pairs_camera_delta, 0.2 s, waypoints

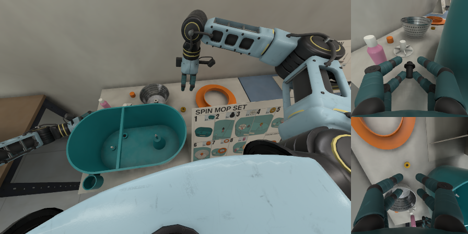R 53 -146 531, -2 55 84, -8 83 -55, 24, tips 19 -20 131, 19 20 131, -19 24 131, -19 -24 131. L -389 13 618, 75 -30 58, 58 71 -39, 29, tips 19 23 131, 19 -22 131, -19 -13 133, -19 14 132. Base. Camera 609, 0 -48 -88

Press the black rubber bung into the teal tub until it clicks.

R: position x=+0 y=+0 z=+0 rotation rx=+0.0 ry=-0.1 rz=+0.0 grip=+1 middle middle_x=+0 middle_y=+0 middle_z=+0 ring ring_x=+0 ring_y=-1 ring_z=+0 | L: position x=-6 y=-9 z=-27 rotation rx=-3.5 ry=+0.9 rz=+18.3 grip=-1 thumb thumb_x=+0 thumb_y=-1 thumb_z=+0 index index_x=+0 index_y=+1 index_z=+0 middle middle_x=+0 middle_y=+17 middle_z=-7 ring ring_x=+0 ring_y=-18 ring_z=-8 | base forward=+0 left=+0 turn_left=+0.0
